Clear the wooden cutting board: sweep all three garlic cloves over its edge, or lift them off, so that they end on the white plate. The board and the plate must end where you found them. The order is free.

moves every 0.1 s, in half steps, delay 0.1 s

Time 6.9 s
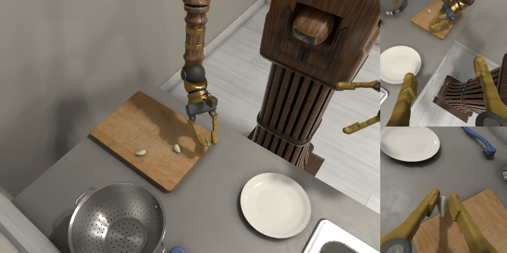C553 R512701380521562425403501474015e513597458 L591654377426562525498461592100e700587388

R608494416493496498500e555548439
R608496416492496497500e554554443
R609502418492496497500e554562446
R607512420492496497500e536578454
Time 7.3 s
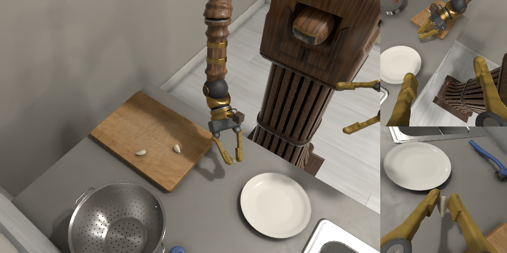C553 R530700364523559423404500471015e525601448 L591654377426562525498461592100e700587388

R601522426493496498500e519592462
R588536438494496497500e501606472
R569546453496496498500e495608480
R543536476e490590487
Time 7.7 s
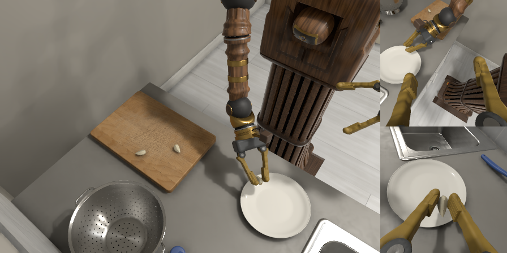C553 R547704349526556421405500469015e533611441 L591654377426562525498461592100e700587388

R523518495e485564495
hold
hold
hold
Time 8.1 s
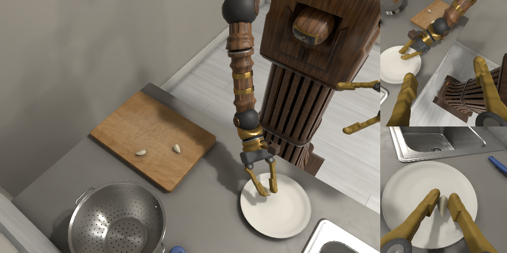C553 R551709345526555421405500468015e534618439 L591654377426562525498461592100e700587388

hold
hold
hold
R511498509
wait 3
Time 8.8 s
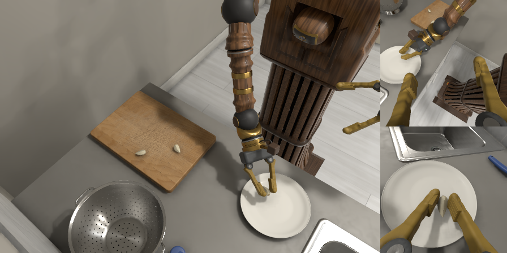C553 R550709345526555421405500468015e534618439 L591654377426562525498461592100e700587388

R517512506
R521528502497500500500e483570500
R521536502
R517530503
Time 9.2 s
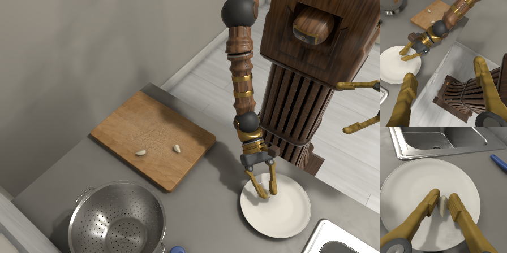C553 R552713345526555420405500469015e534621438 L591654377426562525498461592100e700587388

R513518507499498499500
R514508509500498497515
hold
hold
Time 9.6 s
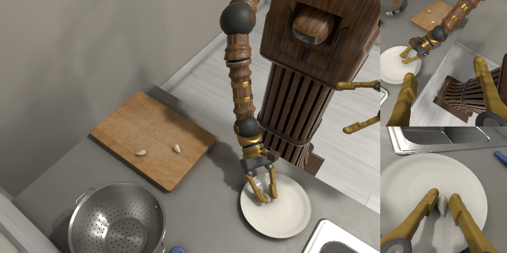C553 R552717344526554420405500469027e533626438 L591654377426562525498461592100e700587388

hold
hold
hold
hold
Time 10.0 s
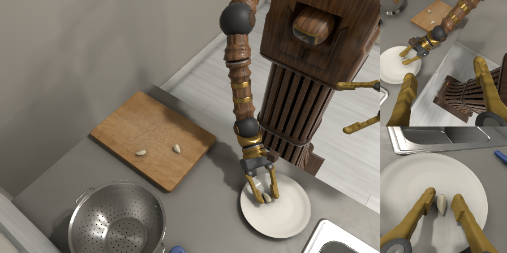C553 R552717344526554420405500469030e533627438 L591654377426562525498461592100e700587388

hold
R515494510
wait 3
R512474513
R508452517500498500511
R498426527500494500500
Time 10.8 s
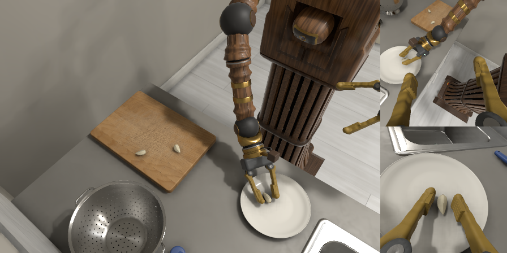C553 R552716344526554420405500469030e533626438 L591654377426562525498461592100e700587388

R484414541501490501500e428460538
R459420558504484502500e400468557
R429434571506480503500e400472563
R406460576507480504500e402494563
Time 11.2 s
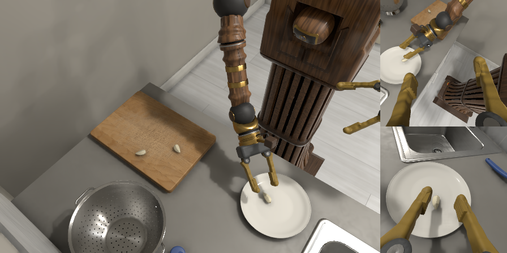C553 R547703349529555422406499465041e526613443 L591654377425562525498461592100e701587388

R394478577508482503500e427500551
R389494581508480506500e463500527
R389502584508476506500e496494507
R392504581510476504500e506504494
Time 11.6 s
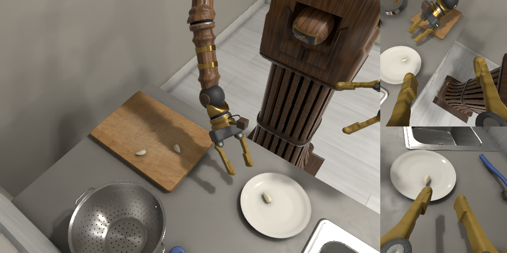C553 R529698360537559428412498453041e510608455 L591654377426562525498461592100e701587388

R391504580508476506500
R388504579508476506500
R388502579508476506500
R392502578508476506500
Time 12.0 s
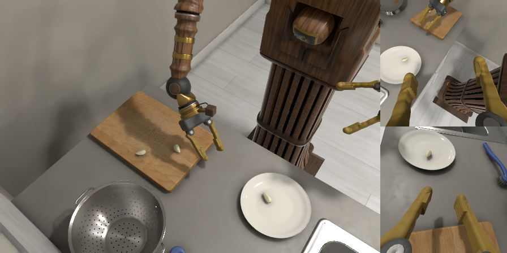C553 R510698373545564437419498441041e508605458 L591654377426562525498461592100e700587388

R395502575508480506500
R404502570507482504500
R415502562506486503500
R434500552503490503500
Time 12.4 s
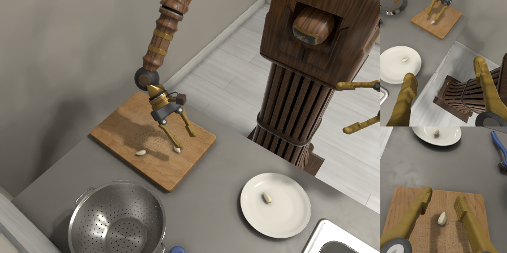C553 R491699386550568447428499430041e503610462 L591654377426562525498461592100e700587388

R451500541503494503500
R474498528
hold
hold
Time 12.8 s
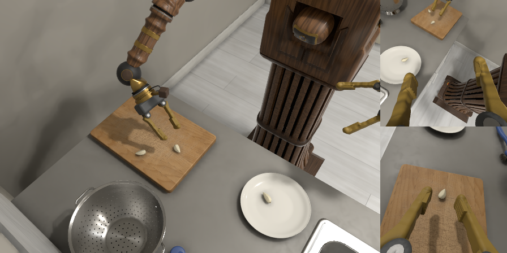C553 R480699393552570451432500427041e499614465 L591654377426562525498461592100e700587388

hold
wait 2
R503496503
hold
hold
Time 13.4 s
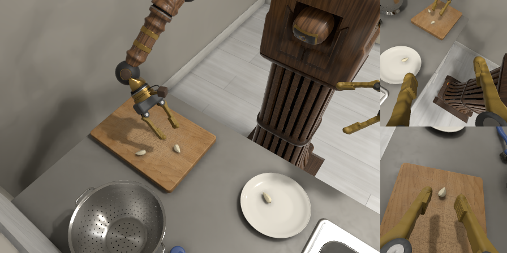C553 R480699393552570451432500427041e499615465 L591654377426562525498461592100e700587388

R504498504
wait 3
R514512495500514500500
R523526484500528500500
R530538477500540500500
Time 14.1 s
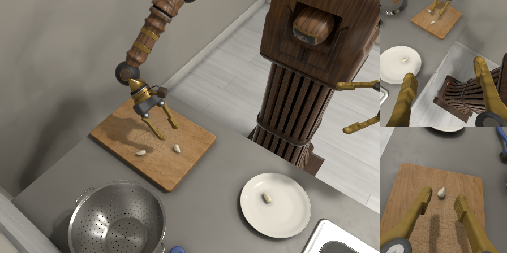C553 R480700392551570450431500428041e499615465 L591654377426562525498461592100e700587388

R526544481499544501500
R519546488499538501500
R511546495500528500500e506552478
R506538497
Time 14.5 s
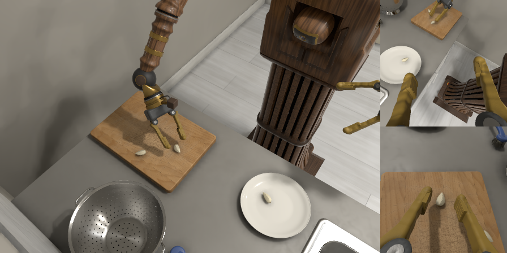C553 R484708388538570439416499446041e500613465 L591654377426562525498461592100e700587388

R507528499500506500470
R506514500
R506504503
R503498503
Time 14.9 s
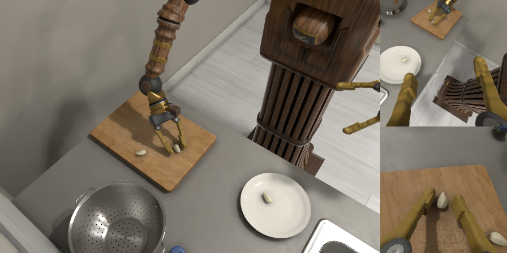C553 R485714387535570437413500452023e500616464 L591654377426562525498461592100e700587388

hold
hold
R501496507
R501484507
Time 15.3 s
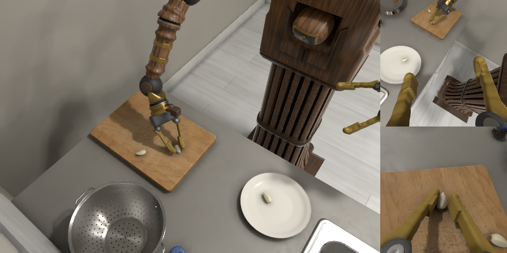C553 R485714386535570437413500452016e500617463 L591654377426562525498461592100e700587388

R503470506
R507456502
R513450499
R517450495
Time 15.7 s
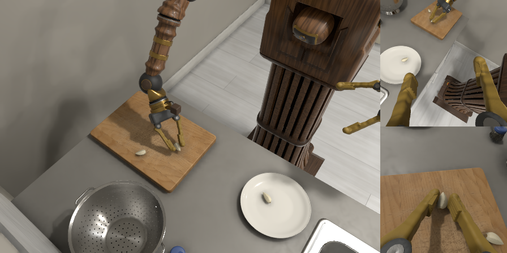C553 R486710386535570437412500452016e500613464 L591654377426562525498461592100e700587388

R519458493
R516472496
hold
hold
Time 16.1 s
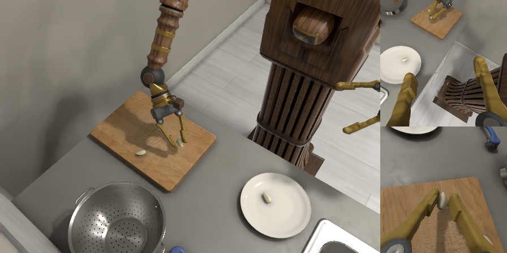C553 R488702384534570437412500452017e503606464 L591654377426562525498461592100e700587388

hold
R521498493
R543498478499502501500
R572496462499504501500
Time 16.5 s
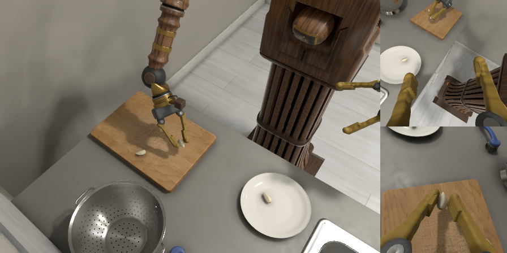C553 R490702383535570437413500451017e503606464 L591654377426562525498461592100e700587388

R587496450497506500500
R602496444499508499500
R606496440497508497500
R609496440496508498500e552528442
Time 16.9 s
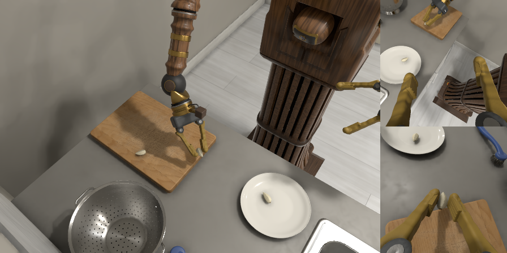C553 R508702372532569436411500455016e509605458 L591654377426562525498461592100e700587388

R610496439496510498500e557530440
R610496439497510500500e558532442
R612496440499510499500e556538443
R612498443497510500500e559542443
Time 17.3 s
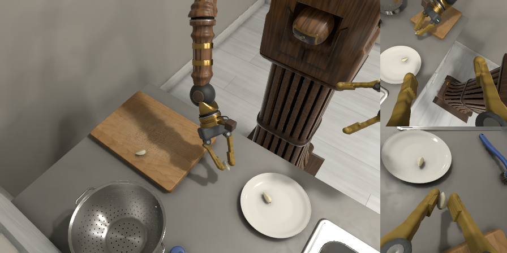C553 R524701361530568434409500459016e514605453 L591654377426562525498461592100e700587388

R612500446497510497500e565544443
R613504447497508497500
R613508450497508497500
R611518454497508500500
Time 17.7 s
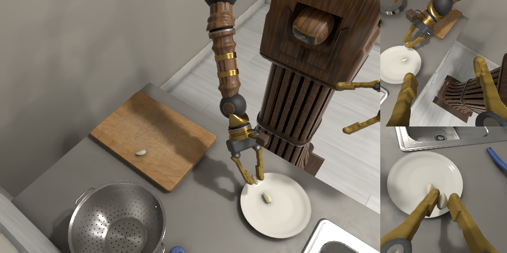C553 R546701348528568432407501463016e524611444 L591654377426562525498461592100e700587388

R603530460497508500500
R587544469e579576455
R568556482496506501500e570580463
R545560495e552580473
